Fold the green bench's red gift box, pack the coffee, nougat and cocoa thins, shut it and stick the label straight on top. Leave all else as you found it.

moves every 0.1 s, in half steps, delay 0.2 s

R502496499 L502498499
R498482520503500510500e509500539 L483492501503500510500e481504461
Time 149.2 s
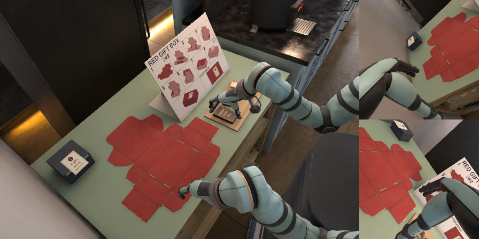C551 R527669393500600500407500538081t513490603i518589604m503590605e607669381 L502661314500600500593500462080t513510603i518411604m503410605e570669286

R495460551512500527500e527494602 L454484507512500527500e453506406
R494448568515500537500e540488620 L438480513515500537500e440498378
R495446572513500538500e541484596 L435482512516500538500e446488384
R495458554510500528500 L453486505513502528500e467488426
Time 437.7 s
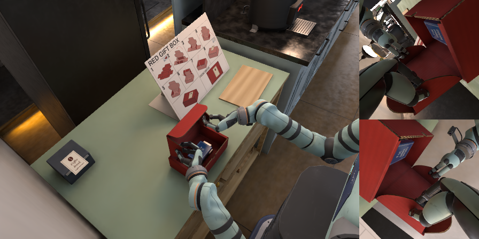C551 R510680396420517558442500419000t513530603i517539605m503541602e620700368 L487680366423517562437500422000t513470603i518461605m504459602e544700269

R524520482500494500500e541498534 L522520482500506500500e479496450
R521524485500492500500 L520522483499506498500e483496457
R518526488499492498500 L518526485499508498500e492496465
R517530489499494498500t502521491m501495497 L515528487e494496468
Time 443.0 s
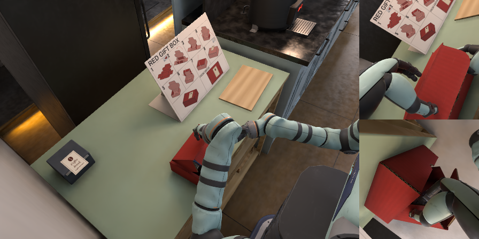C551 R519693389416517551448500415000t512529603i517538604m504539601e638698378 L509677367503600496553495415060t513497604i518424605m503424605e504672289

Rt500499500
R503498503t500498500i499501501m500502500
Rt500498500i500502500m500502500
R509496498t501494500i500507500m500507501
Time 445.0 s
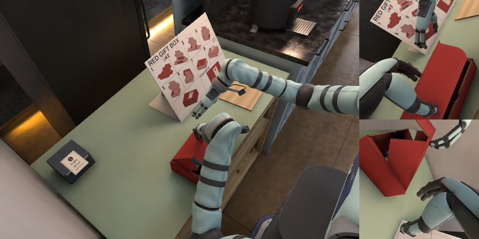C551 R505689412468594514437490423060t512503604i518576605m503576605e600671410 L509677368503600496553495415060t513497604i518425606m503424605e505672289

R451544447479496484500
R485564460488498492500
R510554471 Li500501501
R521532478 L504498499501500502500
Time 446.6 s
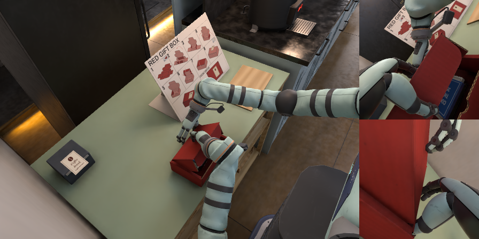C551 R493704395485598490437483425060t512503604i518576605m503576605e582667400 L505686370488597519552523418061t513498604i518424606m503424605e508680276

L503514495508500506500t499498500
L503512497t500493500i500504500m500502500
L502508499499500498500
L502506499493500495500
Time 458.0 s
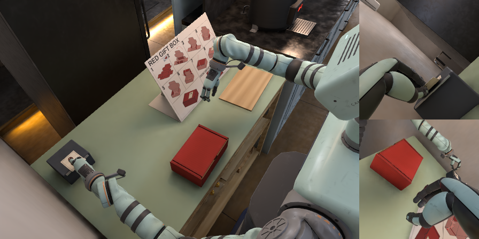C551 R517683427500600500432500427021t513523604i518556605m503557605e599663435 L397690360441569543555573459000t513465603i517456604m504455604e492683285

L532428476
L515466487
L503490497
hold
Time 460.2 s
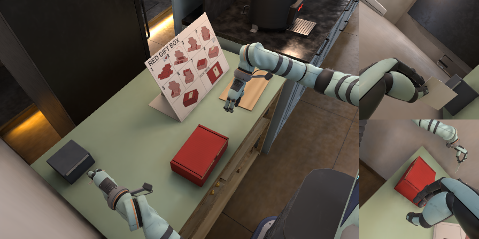C551 R538682411500600501432500427021t513523604i518556605m503557605e617663420 L423674339441568544554573459000t513465603i518456604m504455604e513685266

hold
hold
hold
hold
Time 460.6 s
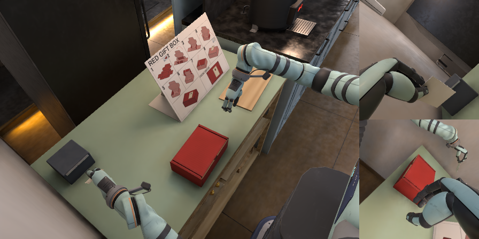C551 R536683412500600500432500427021t513523604i518556605m503557605e618663420 L422675340441568543555573459000t513465603i518456604m504455604e513685266

hold
hold
Le486490483
Le467474457
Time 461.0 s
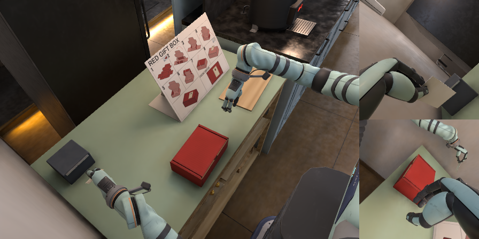C551 R536683412500600500432500427021t513523604i518556605m503557605e618663420 L422675340441569543555573459000t513465603i518456604m504455604e513685266

Le458464446
Le457456448
Le456450453
L500500497502500499500
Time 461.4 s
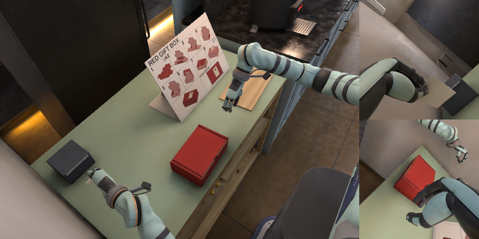C551 R536683412500600500432500427021t513523604i518556605m503557605e618663420 L422675340441568543555573459000t513465603i518456604m504455604e508680258

hold
hold
L502496499
hold
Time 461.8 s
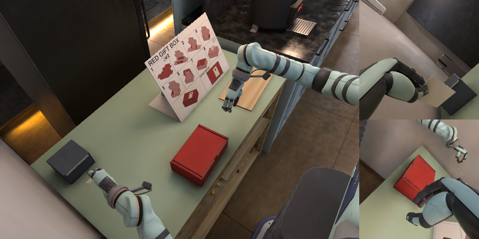C551 R536683412500600500432500427021t513523604i518556605m503557605e618663420 L422676341442569544555573459000t513465603i518456604m504455604e507680257

B500499500
B501490499
B502475499
B503462499
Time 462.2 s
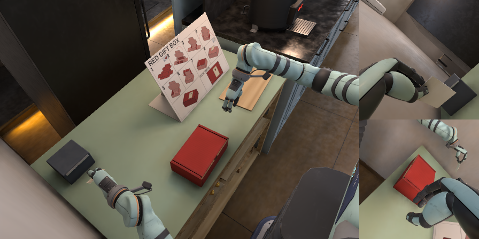C551 R536683412500600500432500427021t513523604i518556605m503557605e618663420 L422676341442569544555573459000t513465603i518456604m504455604e507680257

B504455498
B504455498
B503464499
R495494488 B502479499
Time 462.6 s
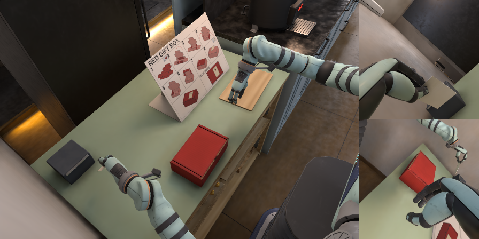C551 R543683422500600500431501427021t513523604i518556605m503557605e626663433 L429676351442569544555573459000t513465603i518456604m504455604e515680271

hold
hold
hold
hold
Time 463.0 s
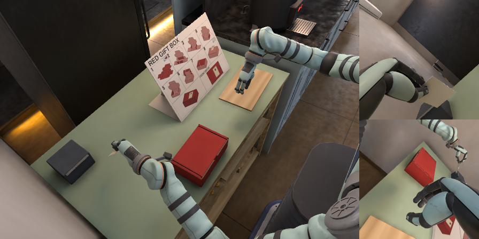C551 R551683435500600499431500428021t513523604i518556605m503557605e632663442 L437675365442569544555573459000t513465603i518456604m504455604e520680279

hold
hold
hold
hold
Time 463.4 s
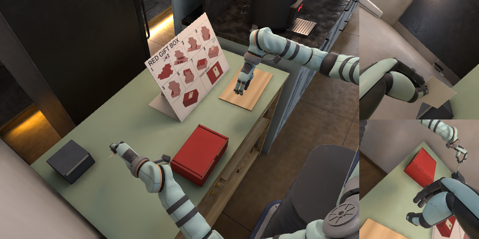C551 R550683434500600500431500428021t513523604i518556605m503557605e632663441 L436676363442569544555573459000t513465603i518456604m504455604e520680279

R478494477 L531496521
R456492456500498500500 L562496547
R451492450 L574496555
R451492450500498500500 L577498553
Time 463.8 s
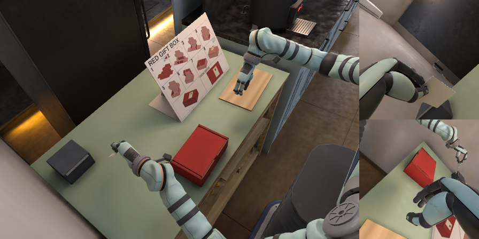C551 R548683432500600500431500427021t513523604i518556605m503557605e630663441 L439675365442568544555573459000t513465603i518456604m504455604e521681281

R451492450 L581498545503500503500
R449492448501498502500e444504473 L585500536505500506500
R449490448500498503500 L585504528510498512500e568534519
R449492448500498503500 L587506524515498521500e568532504
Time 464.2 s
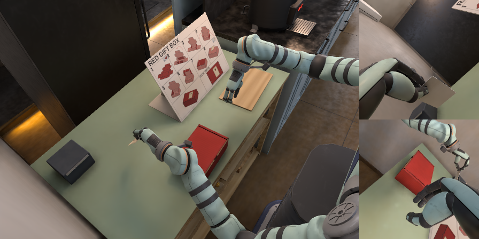C551 R537682421501600500432501426021t513523604i518556605m503557605e618662438 L455675377441568544554574459000t513465603i518456604m504455604e533689291

R451492450501498502500 L591508516518498524500e572530493
R451492450500498500500 L592510507519498526500e576528489
R449490448 L592512499520498527500e574522483
R451492447500498503500 L593514493519498526500e553516469
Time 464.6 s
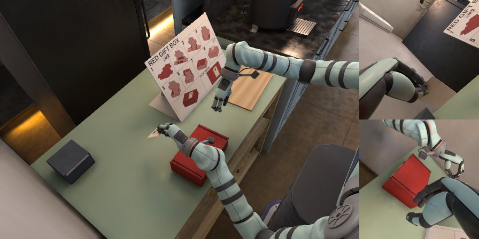C551 R525681410501600500434501425021t513523604i518556605m503557605e606662432 L474677382432555549545584468000t513465603i518456604m504455604e548697292

R451492450 L591514487519498526500e519508453
R451492450501498502500 L588516481519498526500e489500446
R449492448 L588516474518500524500e486496449
R449492448501498502500 L581518469518500522500e504500461
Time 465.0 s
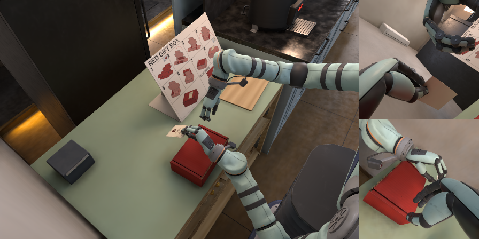C551 R515680400501600500435500424021t513522604i518556605m503557605e595659424 L492679382423536553530593480000t513465603i518456604m504455604e560700285

R451492450 L558528473511500514500
R455492455500498503500 L536536481
R473494473 L517524489
L505508496
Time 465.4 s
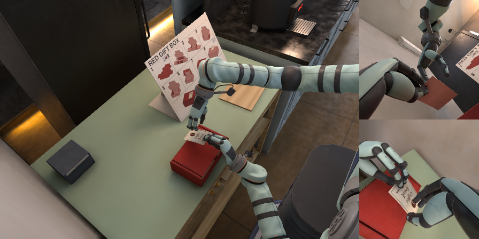C551 R502679388501600500436501423021t513522604i518556605m503557605e584654415 L511683375418515556514599494000t513465603i518456604m504455604e561701276

hold
hold
hold
L502498499
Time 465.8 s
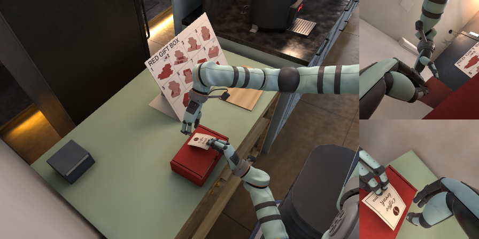C551 R498678384500600500437501422021t513523604i518556605m503557605e581651411 L513687374418514556513599494000t513465603i518456604m504455604e562701274

hold
R503496500
hold
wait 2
L506514501509500511500
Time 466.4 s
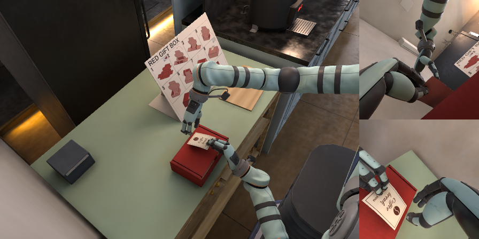C551 R498678384500600500437500423021t513523604i518556605m503557605e581652411 L513687374418514556513599494000t513465603i518456604m504455604e562701274

L510530502518500519500
L508528504514500514500
L504516502505500506500e487498513
L502510499e483496504
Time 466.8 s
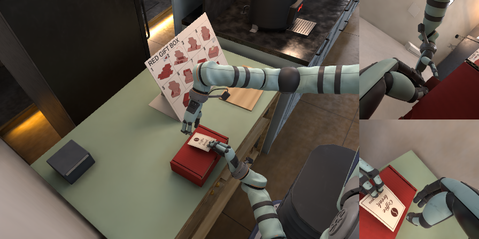C551 R498678384500600500437500423021t513523604i518556605m503557605e581652411 L514691374418503557505600502000t513465603i518456604m504455604e561700277

L498508501t501497499i499507498m500504499e485498504
Le491500505
hold
L498506501
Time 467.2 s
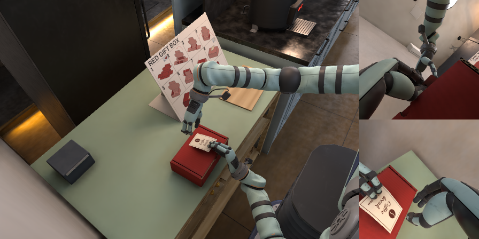C551 R499678384500600500437500423021t513523604i518556605m503557605e581651411 L514691374418501557504600503000t513462603i518454605m504454605e558700278

hold
hold
L498504501496500495500
L497502500491502489500i500509497m500504498
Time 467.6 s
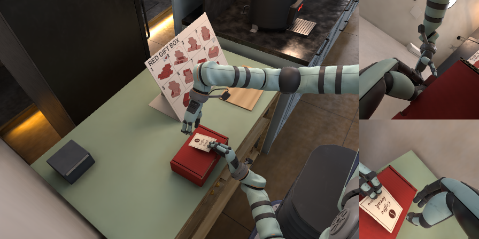C551 R498678384500600500437500423021t513523604i518556605m503557605e581652411 L514692374418502557504600502000t513462603i517454605m504454605e558700278

L499500498489502486500
L500500497490502485500
hold
L503498497499500498500i499505497m500502498
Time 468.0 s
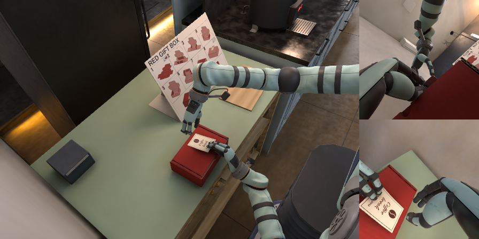C551 R498678384500600500437500423021t513523604i518556605m503557605e581652411 L514692375419512557512599496000t514464604i518455605m503455605e559700275

hold
hold
R509520498
R513544494 Lt501494498i500507498m500503500
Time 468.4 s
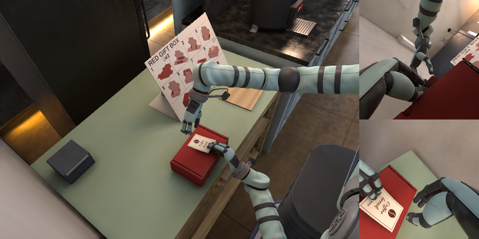C551 R498678384500600500437500423021t513523604i518556605m503557605e581652411 L514693374420517557516598494000t513464604i517456605m503455604e560700274

R513552494499500498500
R513550494
R510542497
R506530498
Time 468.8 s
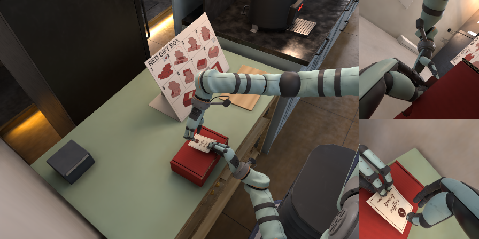C551 R500688383501600500437500423021t513523604i518556605m503557605e583657411 L514693374420517557516598494000t513465604i518456605m503455605e560700274

R504522499
R503516497
R502508499
hold
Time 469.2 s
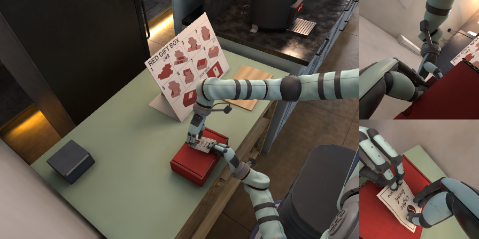C551 R501694383501600500437500423021t513523604i518556605m503557605e585661410 L514693374420517557516598494000t514465604i518456605m503455605e560700274

R503504500
hold
Rt500500501m500501501
Ri500501501
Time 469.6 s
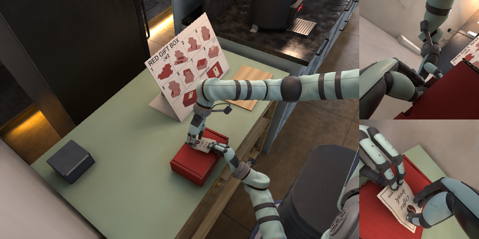C551 R501695383500600500437500423022t513522604i518556605m503556605e585661409 L514693374420517557516598494000t513465604i518457605m503455605e560700274

R503502500
R503492500
R506480498
R521472485
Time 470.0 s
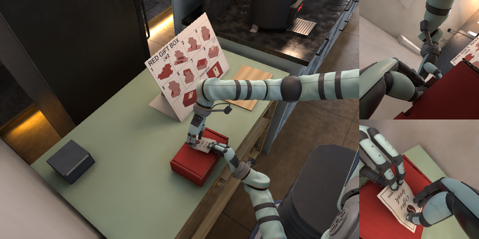C551 R501695383501600500437500423021t513523605i517556606m503556605e585661410 L514693374420517557516598494000t513465604i518457605m503455605e560700274

R536476475e521504529 L500496500
R529496481t500500499e518502524
R512516495i500499499 L498498501t500493497m501504498
R503522500 L497498503
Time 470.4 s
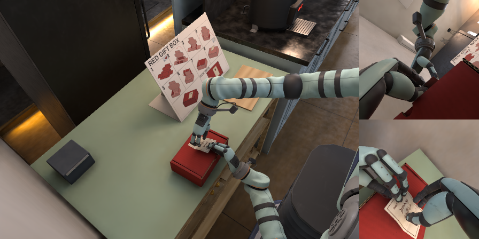C551 R506691380500600500437500423023t513522605i517557606m503557606e588661413 L514692374420517557516598494000t514465604i518456605m503455605e560700274

R502522499
hold
R503510500t500501500
Rt500503500i500499500m500499500
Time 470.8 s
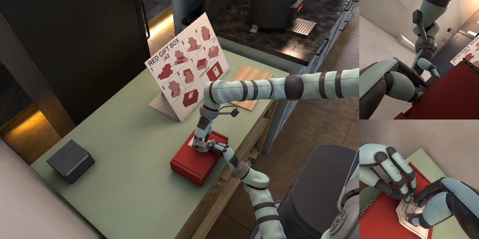C551 R507694379500600500437500422023t513521604i517556605m504556605e589663414 L513692375420517557517598494000t513466604i518456605m504456605e560700275

Rt501507499i500496500m500498500
Rt501512497i500494498m500497499
Rm500496499
Rt501508499i500498500m500497500 Lt501493498i500505498m500502499
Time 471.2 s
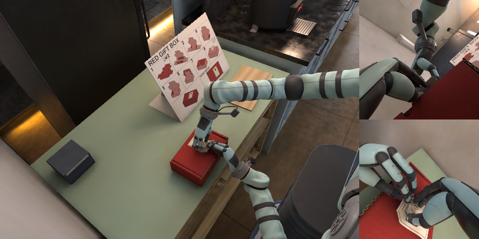C551 R507694379500600500437500422022t513521604i517554605m504557605e589663413 L513692375420518557517598493000t513466604i518456605m504456605e560700275

Rt500504500i500501501 Lt500498499i500502499m500501499
Ri500502501 Lt501500500i500499500m500500499
Rt500498501i500504501m500501501 Lt500501500i500499500m500499500
Rt499497501 Lt500501499i500498500m500498500
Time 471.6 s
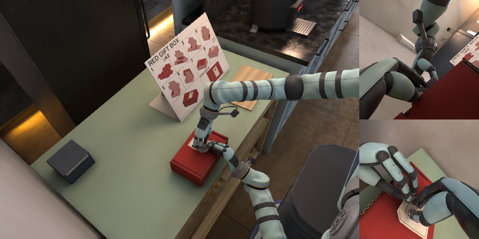C551 R507695379501600500437500423011t513529603i517550604m504554605e589663413 L513692375420518557517598493000t513467605i518456605m504455605e560700275

Rt499496501i500503501m500502501 L500500500t500501499i500498500m500498500
Lt500505499i500493500m500494500
Rt500496501 Lt500507499i500493500m500493500
Ri500502500 Lt500509499
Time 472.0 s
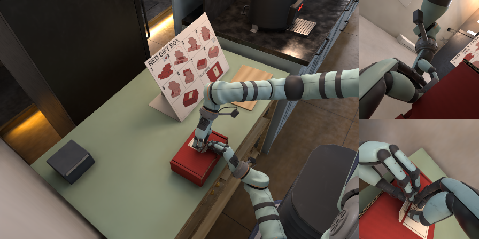C551 R507695379500600500437500423013t513528604i518553605m504554604e589663413 L513692375420518557517598493003t513469605i518454605m504453605e560700275

Rt500496500 Lt500509500
Lt500510500
Rm500502501 Lt500511500
Lt500512501
